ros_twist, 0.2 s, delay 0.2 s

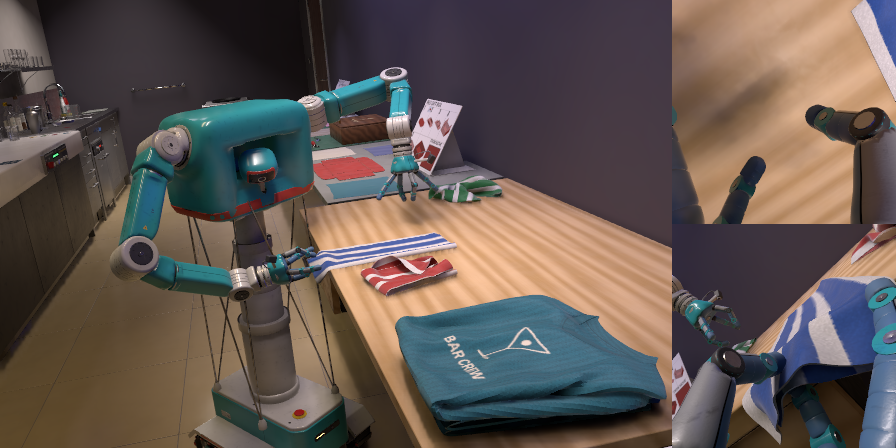R 351 -66 806, 60 78 20, 12 16 -98, 0, tips 0 -7 120, 75 0 122, 0 4 119, -75 0 122. L 392 315 883, 17 -13 -98, 88 -43 21, 46, tips 0 30 123, 96 0 108, 0 -29 123, -96 0 108. Base. Camera 1485 -1115 1357, -67 68 -29, 73 68 -11

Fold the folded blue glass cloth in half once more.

right_twist: {linear: {x: 0.007, y: 0.009, z: 0.064}, angular: {x: -0.44, y: 0.32, z: -0.01}}
right_gripper: {position: 0.000}
right_thumb: {thumb_x: 0.000, thumb_y: 0.000, thumb_z: 0.000}
right_index: {index_x: 0.000, index_y: 0.000, index_z: 0.000}
right_middle: {middle_x: 0.000, middle_y: 0.000, middle_z: 0.000}
right_ring: {ring_x: 0.000, ring_y: 0.000, ring_z: 0.000}
left_twist: {linear: {x: 0.000, y: 0.000, z: 0.000}, angular: {x: 0.00, y: 0.00, z: 0.00}}
left_gripper: {position: 0.046}
left_thumb: {thumb_x: 0.000, thumb_y: 0.000, thumb_z: 0.000}
left_index: {index_x: 0.000, index_y: 0.000, index_z: 0.000}
left_middle: {middle_x: 0.000, middle_y: 0.000, middle_z: 0.000}
left_ring: {ring_x: 0.000, ring_y: 0.000, ring_z: 0.000}
cmd_vel: {linear: {x: 0.000, y: 0.000}, angular: {z: 0.00}}
